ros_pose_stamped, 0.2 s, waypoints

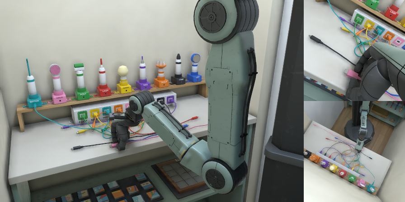R 499 -65 -3, 10 15 -98, 84 -54 0, 9, tips 22 36 128, 23 77 130, 8 52 90, -13 48 80. Base. Camera -130 632 533, 52 -78 -35, -84 -55 -2
pose: {position: {x: 0.4991, y: -0.0653, z: -0.0035}, orientation: {x: -0.873, y: -0.478, z: -0.082, w: 0.043}}
gripper: {position: 0.0091}
thumb: {thumb_x: 0.0225, thumb_y: 0.0363, thumb_z: 0.1279}
index: {index_x: 0.0235, index_y: 0.0767, index_z: 0.1301}
middle: {middle_x: 0.0082, middle_y: 0.0522, middle_z: 0.0898}
ring: {ring_x: -0.0135, ring_y: 0.0484, ring_z: 0.0797}
base: {forward: 0.0000, left: 0.0000, turn_left: 0.000}

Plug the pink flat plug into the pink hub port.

pose: {position: {x: 0.4986, y: -0.0657, z: -0.0071}, orientation: {x: -0.873, y: -0.478, z: -0.080, w: 0.044}}
gripper: {position: 0.0036}
thumb: {thumb_x: 0.0218, thumb_y: 0.0399, thumb_z: 0.1281}
index: {index_x: 0.0239, index_y: 0.0720, index_z: 0.1303}
middle: {middle_x: 0.0082, middle_y: 0.0523, middle_z: 0.0891}
ring: {ring_x: -0.0135, ring_y: 0.0483, ring_z: 0.0798}
